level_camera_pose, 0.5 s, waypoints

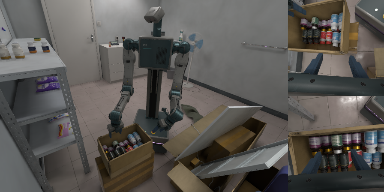R -197 771 792, -11 98 18, 84 0 55, 70. L 120 690 755, -50 84 20, 79 34 52, 63. Camera 1354, 1 47 88, 100 -3 0
R451693448489598518584500555070 L530673439450584520579534552063

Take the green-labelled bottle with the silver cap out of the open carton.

R447727456489598517584500555070
